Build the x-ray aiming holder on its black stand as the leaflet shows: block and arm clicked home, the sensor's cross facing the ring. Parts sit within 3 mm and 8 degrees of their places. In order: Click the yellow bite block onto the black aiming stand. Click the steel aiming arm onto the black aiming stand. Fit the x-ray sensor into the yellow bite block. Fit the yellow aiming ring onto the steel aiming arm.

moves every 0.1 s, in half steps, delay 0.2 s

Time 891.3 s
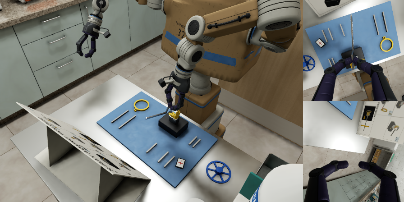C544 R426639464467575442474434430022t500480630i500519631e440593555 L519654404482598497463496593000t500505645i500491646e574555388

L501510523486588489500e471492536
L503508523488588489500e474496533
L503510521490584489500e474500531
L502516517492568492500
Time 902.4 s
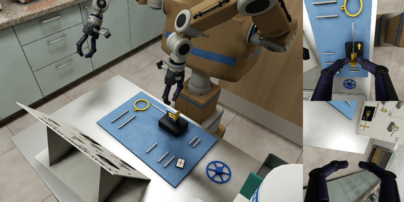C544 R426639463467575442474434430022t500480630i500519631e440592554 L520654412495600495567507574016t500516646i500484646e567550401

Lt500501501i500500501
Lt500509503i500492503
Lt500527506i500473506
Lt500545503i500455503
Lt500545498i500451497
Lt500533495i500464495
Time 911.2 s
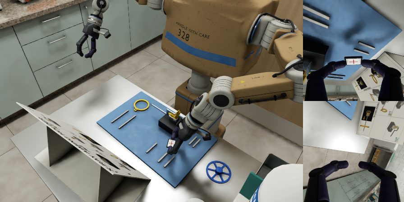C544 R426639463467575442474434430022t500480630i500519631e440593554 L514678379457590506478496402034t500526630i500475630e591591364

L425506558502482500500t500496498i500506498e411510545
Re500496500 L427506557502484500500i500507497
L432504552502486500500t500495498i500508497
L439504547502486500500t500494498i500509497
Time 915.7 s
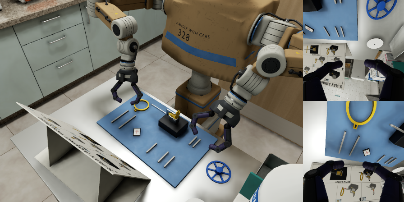C544 R478670416495591460596493473041t500471630i500528631e451592483 L545645354446577466572521434049t500533630i500467630e637584366

R524528469503476507500 L532476477501486506500
R511528480501486502500 L515486489
R503524486 L504494499500498500500
R499514494
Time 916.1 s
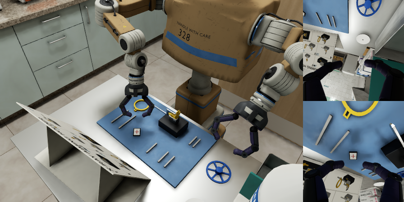C544 R487677407500593463600500499041t500471630i500528631e458596475 L555639346446574461578528444049t500533630i500467630e646586370

hold
L501496504
hold
hold
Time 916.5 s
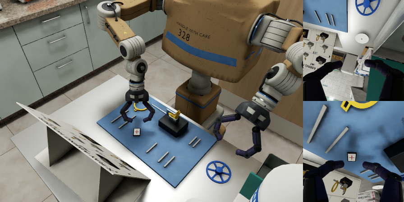C544 R487680406501593463600499500041t500471630i500528631e458598474 L555639346446574461578528445049t500533630i500467630e646586370

hold
R499498506 L499496504
R496498507 L497496505
hold
hold
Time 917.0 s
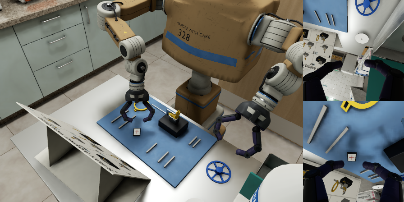C544 R486680406501593463600499500041t500471630i500528631e458598475 L555639346446574461578528445049t500533630i500467630e646586370

hold
R499514496
R496530489
R495536486
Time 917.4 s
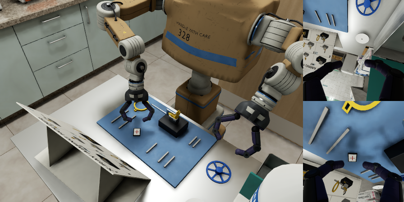C544 R486682406501593463600499500041t500471630i500528631e458599475 L555639346446574461578528445049t500533630i500467630e646586370

R496532489498500501500
R499528496
R500520502
R501508502
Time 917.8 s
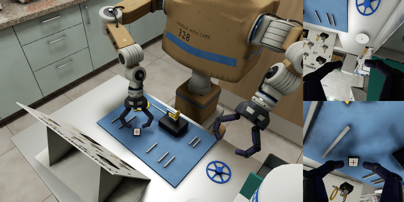C544 R485689403500593463600500500041t500471630i500528631e460604473 L555639346446574461578528445049t500533630i500467630e646586370

hold
Rt500507500i500496500
hold
R499500504
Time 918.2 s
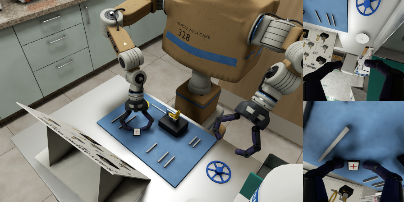C544 R485690403500593462600500500037t500474630i500527630e460605473 L555639346446574461578528445049t500533630i500467630e646586370

R499500504i500496501
Ri500496501
Rt500501501i500496501
Rt500502501i500496501
Rt500503501i500496501
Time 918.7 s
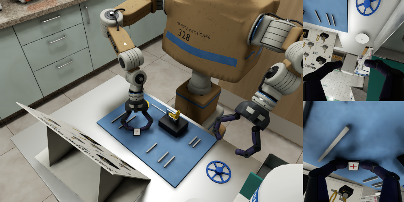C544 R485690403500593462600500500027t500478630i500522630e460605473 L555639346446574461578528445049t500533630i500467630e646586370

Rt500499500i500499500
Rt500500499i500496498
R499500504t500501499i500495498
R499492504t500503499i500495498
R499484504
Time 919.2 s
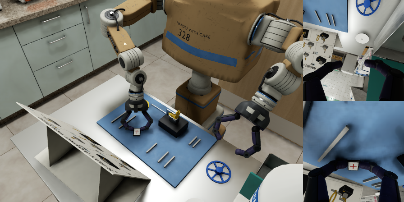C544 R485691403500593462600500500025t500479629i500520630e460605473 L555639346446574461578528445049t500533630i500467630e646586370

R501476506
R502468511t500504498i500495498
R504454519t500503499i500497499
R506444526
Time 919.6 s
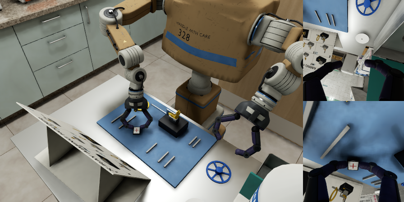C544 R485686403500593462600500500024t500479630i500519630e459602474 L555639346446574461578528445049t500533630i500467630e646586370

R504450526i500496499
R504462519i500495498
R502478511t500504498i500494498
Rt500502499i500496499
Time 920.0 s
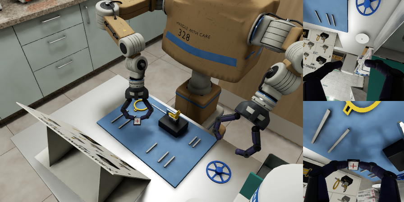C544 R486676408500593462600500500024t500479630i500520630e456596476 L555639346446574461578528445049t500533630i500467630e646586370

hold
hold
R505494505498508491500
R511490505496518483500
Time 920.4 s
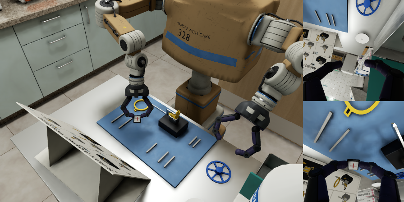C544 R486676408500593462600499499024t500479630i500520631e456596476 L555639346446574461578528445049t500533630i500467630e646586370

R519484505495532470500
R524480504492544457500e475518529
R528478505492550449500e471526536
R530476505494550445500t500503499i500495498
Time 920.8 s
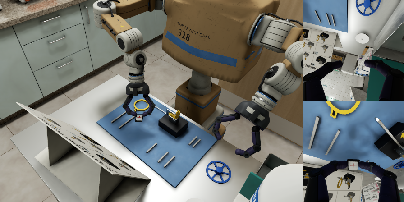C544 R490673408511590458595478478024t500479630i500519631e452599481 L555639346446574461578528445049t500533630i500467630e646586370

R532476505497550442500t500504498i500494497
R530478505502550441500i500493497
R530476503504548439500t500505498
R532476503507544438500i500492496
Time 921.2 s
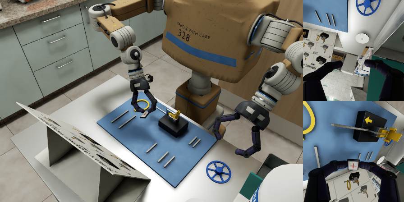C544 R498668408531580448558441444024t500479630i500519630e447607489 L555639346446574461578528445049t500533630i500467630e646586370

R532478505511542435500t500506497i500491496
R532478505513540435500t500507497i500490496
R532478503516538434500
R532476503520536433500
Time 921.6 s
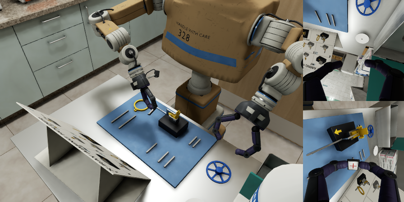C544 R505663409546568443512431428024t500479630i500519630e445617496 L555639346446574461578528445049t500533630i500467630e646587370

R530478503522532433500
R532478505524530432500e509542523
R532478503526526432500e512538519
R532476503528522433500
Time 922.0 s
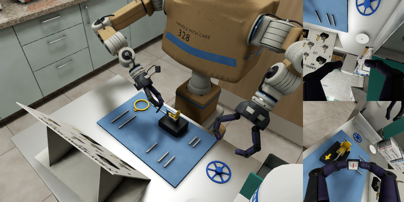C544 R512659409561551440463452421024t500479630i500520631e446626501 L555639346446574461578528445049t500533630i500467630e646586370

R532478503530518433500
R530480503532516436500
R528486503528512443500
R525496500521508456500
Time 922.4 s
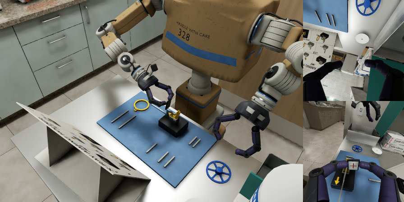C544 R520653409574530440436502423024t500479630i500520631e450635504 L555639346446574461578528445049t500533630i500467630e646586370

R519510496512504476500
R515520495504500491500t500505498i500491496
R509516498500500498500t500503498i500494497
Rt500503499i500495498
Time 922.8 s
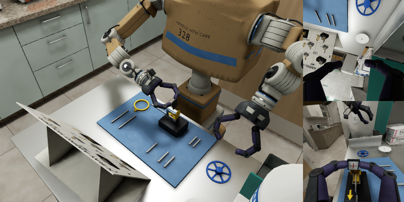C544 R523656408577523440436518425024t500479630i500520631e454641504 L555639346446574461578528445049t500533630i500467630e646586370

hold
R499498504
hold
R500504502499500498500
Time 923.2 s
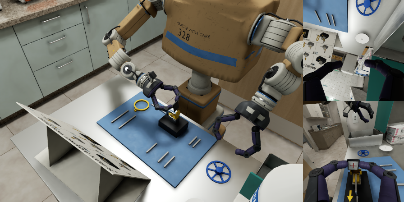C544 R524657408577523440436518425024t500479631i500519631e455642504 L555639346446574461578528445049t500533630i500467630e646586370

R500510500
R502512500499502498500
R504508499
R504504501
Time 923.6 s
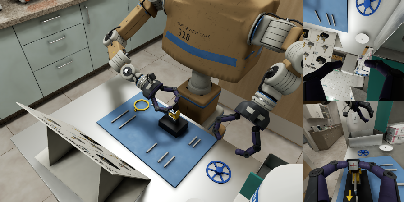C544 R524659407577522440436519426024t500479631i500519631e456643504 L555639346446574461578528445049t500533630i500467630e646586370

R502502500
R502500500
R502498499
R497498495
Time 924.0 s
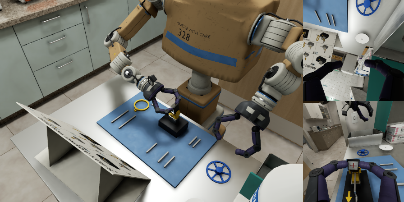C544 R525660407577521439436519426024t500479631i500519631e457644504 L555639346446574461578528445049t500533630i500467630e646586370

R493498494500502502500
R496498499497506503500
R499496504495508505500
R501498506490508508500
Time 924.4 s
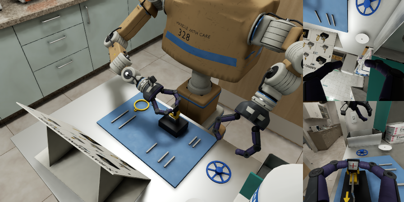C544 R524660405575522438434518427024t500479631i500519631e457644503 L555639346446574461578528445049t500533630i500467630e646586370

R503500507487504513500
R505502505490502518500
R507502506493500519500
R505500503497500514500
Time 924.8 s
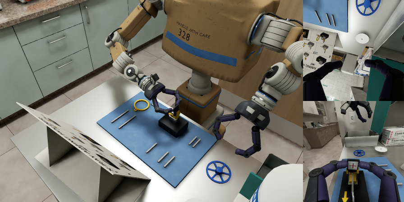C544 R525661406570525433430504428024t500479631i500519631e457645506 L555639346446574461578528445049t500533630i500467630e646586370

hold
hold
hold
R501500504499498504500
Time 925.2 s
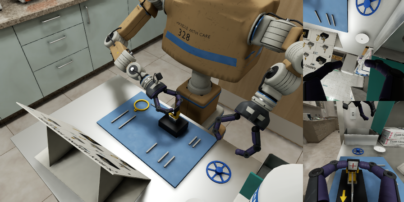C544 R525661406569527433430501428024t500479631i500519631e457645505 L555639346446574461578528445049t500533630i500467630e646586370

R501504502500498510500
R501508502502498509500
R501510502501498504500e496492491
R501512502
R500510502500500502500
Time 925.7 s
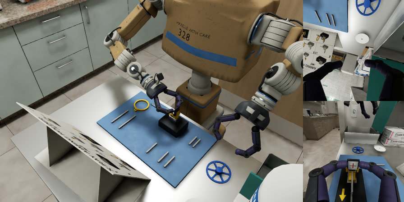C544 R525663406569531434431498427024t500479631i500519631e456643504 L555639346446574461578528445049t500533630i500467630e646586370

R499506504
hold
hold
hold
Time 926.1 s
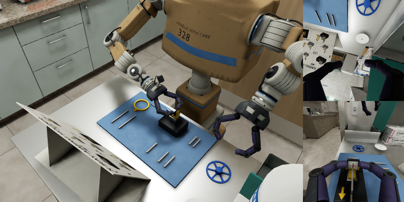C544 R525665406569531434432497427024t500479631i500519631e456643504 L555639346446574461578528445049t500533630i500467630e646586370

Rt500502499i500498499
Rt500501500i500499500
Rt500498500i500502500
Rt500495500i500505500
Rt500490500i500510500
Rt500493500i500508500
hold
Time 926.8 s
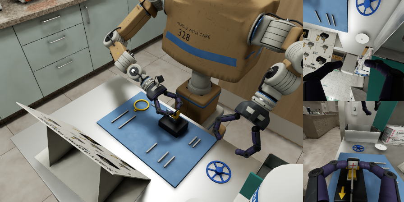C544 R525665406569532434432497427029t500476631i500522631e456643504 L555639346446574461578528445049t500533630i500467630e646586370

Rt500500499
R499492506
R494482509
R489474514
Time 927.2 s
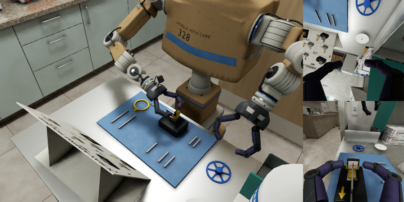C544 R525665406569532435432497427041t500471630i500528631e456643504 L555639346446574461578528445049t500533630i500467630e646586370

R486468515
R483462519
R480456524
R478456524
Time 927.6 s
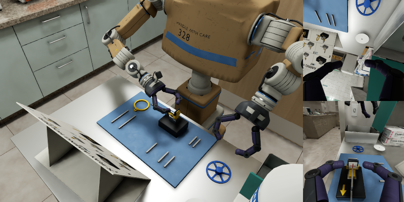C544 R523659408568532434432497427041t500471630i500529631e453641506 L555639346446574461578528445049t500533630i500467630e646586370

R483466519
R491476512
R496488507
hold
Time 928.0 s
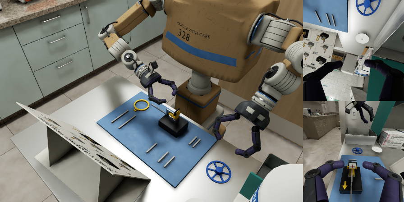C544 R519652412568532434431497427041t500471630i500529631e449637509 L555639346446574461578528445049t500533630i500467630e646586370

hold
R494500507498498510500t500506500i500495499
R489504512495496521500
R481510518491494537500i500495500
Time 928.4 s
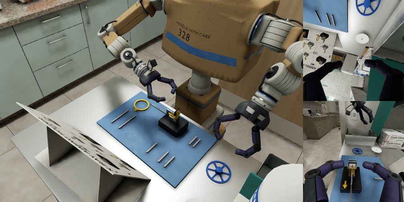C544 R518651413568532435432496427041t500471630i500528631e449636509 L555639346446574461578528445049t500533630i500467630e646586370

R474514523488490549500i500495500
R467518527490486559500t500501500i500496500
R466520529492482562500t500497500i500499500
R465520527493480564500t500500499i500496498
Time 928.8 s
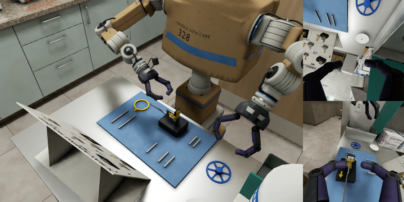C544 R513655416560547435441471424029t500477630i500523631e445629509 L555639346446574461578528445049t500533630i500467630e646586370

R465520527495476565500t500503500i500499500e483442477
R467520527498474561500t500502499i500497499
R467520527500472560500t500503501i500500501
R466522529504468561500t500501500i500497500
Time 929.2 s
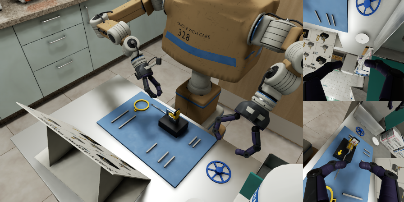C544 R505660422543568440474446420025t500478629i500520630e442618505 L555639346446574461578528445049t500533630i500467630e646586370

R467522527507466559500t500499501i500501501
R467520527509464556500t500501500e511442453
R467520527513462557500e514420448
R467522527516462553500t500501500e525410446
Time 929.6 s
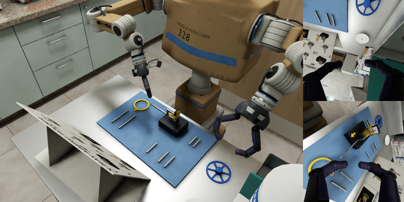C544 R497666427523583450519446418024t500479630i500519630e442608497 L555639346446574461578528445049t500533630i500467630e646586370

R467522525519462550500e531414448
R465522527521460548500e539424448
R467522525524460545500e545436447
R473522520520468536500e544460453
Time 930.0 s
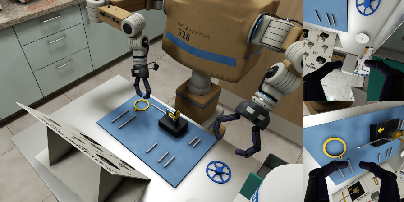C544 R489671433501593464559470425024t500480630i500520631e449590486 L555639346446574461578528445049t500533630i500467630e646586370

R479524511516476526500e536482461
R485526501511486515500e527492472
R493526494
R497516495500498502500
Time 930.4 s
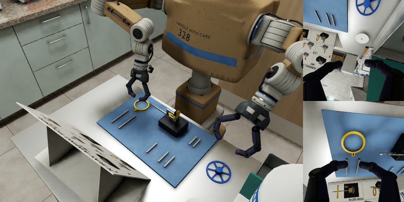C544 R483677436485596475579496438024t500480630i500520631e456584478 L555639346446574461578528445049t500533630i500467630e646586370

hold
hold
hold
hold
